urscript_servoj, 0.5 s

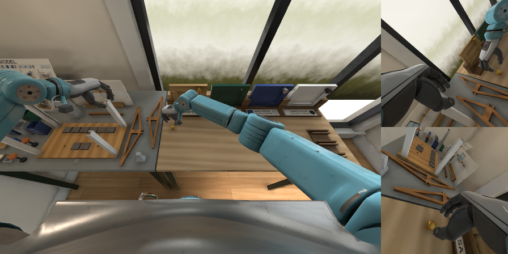R joints 60 -4 -74 50 59 -45 -11, 525 104 74, 0 0 -100, 50 87 0, 38, tips 15 20 124, 24 73 126, 6 74 125. L joints 20 64 -10 115 64 -58 6, 489 340 263, 19 -7 -98, -91 37 -21, 25, tips 15 -27 125, 24 -66 126, 6 -66 125. Torso joints 387. Base. Head 0 56. Camera 114 0 631, 56 0 -83, 0 -100 0
servoj([1.0536, -0.0640, -1.2835, 0.8783, 1.0371, -0.7897, -0.1974]) # right
rq_move(154) # right
set_thumb([0.015, 0.020, 0.124]) # right
set_index([0.024, 0.073, 0.126]) # right
set_middle([0.006, 0.074, 0.125]) # right
servoj([0.3502, 1.1134, -0.1769, 2.0017, 1.1228, -1.0104, 0.1099]) # left
rq_move(189) # left
set_thumb([0.015, -0.027, 0.125]) # left
set_index([0.024, -0.066, 0.126]) # left
set_middle([0.006, -0.066, 0.125]) # left
set_torso([0.387])
set_base([0.000, 0.000, 0.0000])
set_head([-0.0003, 0.9782])

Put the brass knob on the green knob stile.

servoj([1.0577, -0.0901, -1.3470, 0.7976, 1.1043, -0.7193, -0.2329]) # right
rq_move(153) # right
set_index([0.024, 0.074, 0.126]) # right
servoj([0.3508, 1.1136, -0.1766, 2.0024, 1.1233, -1.0114, 0.1106]) # left
rq_move(188) # left
